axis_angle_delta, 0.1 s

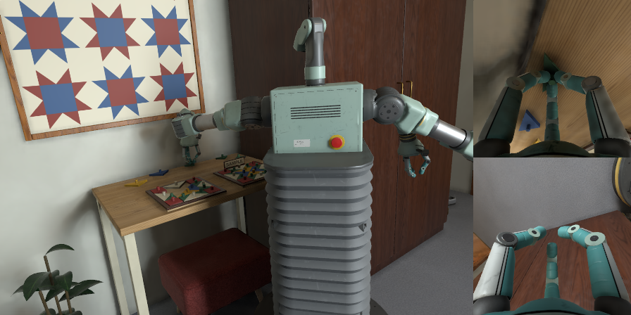R 320 -383 6, 14 -25 -96, 16 96 -23, 22, tips 0 -19 146, 16 9 146, -16 9 146. L 451 665 30, 4 5 -100, 21 -98 -4, 9, tips 0 13 146, 10 -6 146, -11 -6 146. Base. Camera -1067 -23 462, 93 27 -26, 25 -96 -9

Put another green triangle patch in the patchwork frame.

right position: 0.0 0.0 0.0; gripper: 2.2; thumb: 0.0 0.0 0.0; index: 0.0 0.0 0.0; middle: 0.0 0.0 0.0
left position: -1.0 -0.4 2.8; rotation: -0.14 0.12 0.98 0.3; gripper: 0.0; thumb: 0.0 -0.8 -0.4; index: -1.0 0.6 -0.6; middle: 1.1 0.6 -0.6
base: 0.0 0.0 0.0
